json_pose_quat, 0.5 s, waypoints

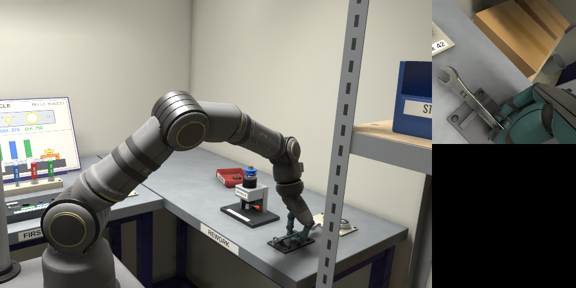R 548 -105 23, 7 37 -93, 5 -93 -37, 4, tips 12 29 105, 20 46 106, 5 46 105. Base. Camera -156 -685 466, 60 77 -24, 80 -60 4
{"arm": {"position": [0.548, -0.105, 0.023], "rotation": [0.189, -0.981, -0.017, -0.038], "gripper": 0.004, "thumb": [0.012, 0.029, 0.105], "index": [0.020, 0.046, 0.106], "middle": [0.005, 0.046, 0.105]}, "base": [0.000, 0.000, 0.000]}

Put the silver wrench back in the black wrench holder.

{"arm": {"gripper": 0.015, "thumb": [0.012, 0.025, 0.105], "index": [0.021, 0.055, 0.105], "middle": [0.005, 0.054, 0.105]}}
